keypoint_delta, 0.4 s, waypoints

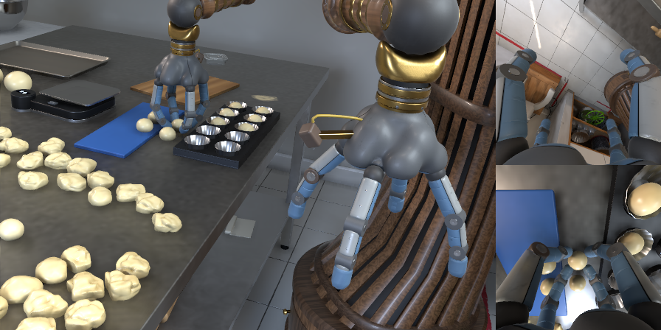R -126 520 1333, 0 100 0, 46 0 -89, 39, tips 0 -30 179, 30 0 179, 0 29 179, -29 0 179. L 200 378 626, 0 100 0, -87 0 50, 195, tips 0 110 179, 110 0 179, 0 -110 179, -110 0 179. Base. Camera 543, 4 42 90, 100 -9 0

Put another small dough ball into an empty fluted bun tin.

R500495500503500494498500505t500503499i497500499m500497498r504500498 L500500500 B500500500
